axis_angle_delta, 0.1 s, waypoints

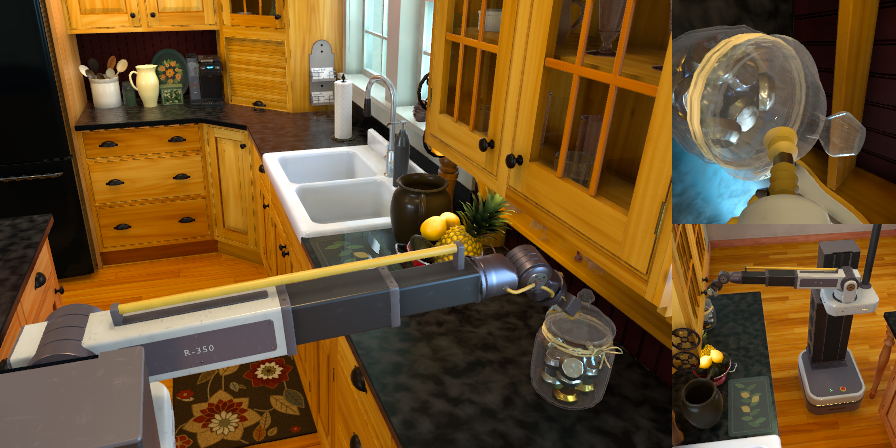R 30 -900 203, 11 -72 -69, 18 -67 73, 0. Camera -749 -192 834, 87 -25 -42, -28 -96 0

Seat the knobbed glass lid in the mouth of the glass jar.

position: 0.0 0.0 0.1; rotation: 0.94 -0.35 0.00 0.6; gripper: 4.0
